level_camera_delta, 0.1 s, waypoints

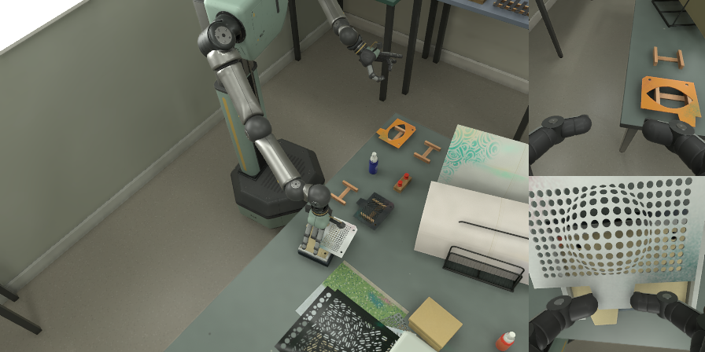R -6 1447 807, -1 100 1, -53 1 -85, 27, tips 0 -26 130, 23 91 138, 0 19 130, -23 91 138. L 331 1329 1472, 65 57 -50, -62 1 -79, 43, tips 0 31 129, 23 -102 129, 0 -30 131, -23 -102 129. Base. Camera 2293, -12 80 59, 99 15 0

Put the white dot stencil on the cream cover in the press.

R451508513499500499485t500503498i500500500m500497499r500500500 L500500500500499501500t500500500i500500500m500500500r500500500 B500500500
